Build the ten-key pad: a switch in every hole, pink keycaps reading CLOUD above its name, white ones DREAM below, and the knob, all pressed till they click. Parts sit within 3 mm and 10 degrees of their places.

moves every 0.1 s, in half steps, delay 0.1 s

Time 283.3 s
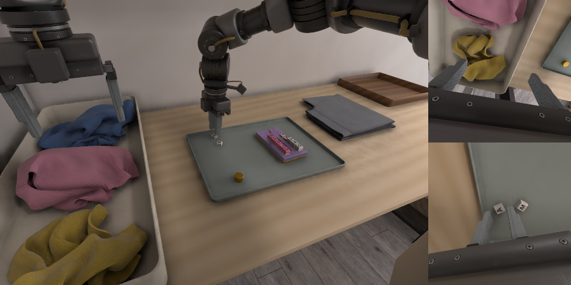C536 R502594403500600500551500414028e549498373 L446542326500600500591500541110e440461264

R502502499500480500500
R500500500
hold
hold
hold
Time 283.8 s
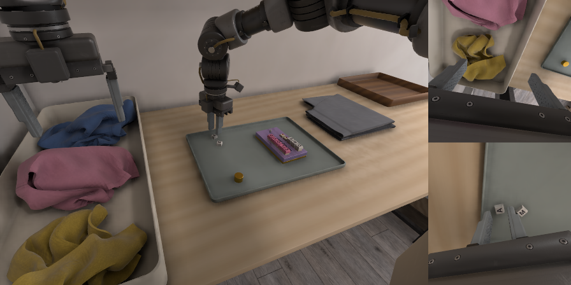C536 R502595404500600500565500424028e549497373 L446542326500600500591500541110e440461264

R500514500
R500528500
R500532500
R499524498
R499514498
hold
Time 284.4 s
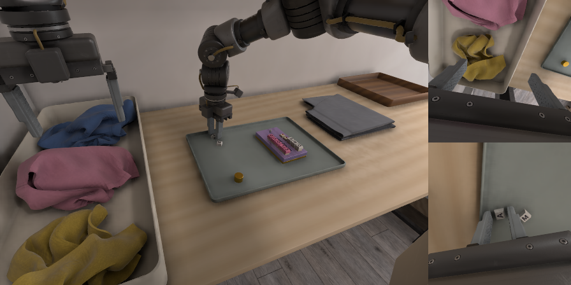C536 R502600404500600500565500424028e547501373 L446542326500600500591500541110e440461264

hold
R498498501500500500472
hold
R500500500
hold
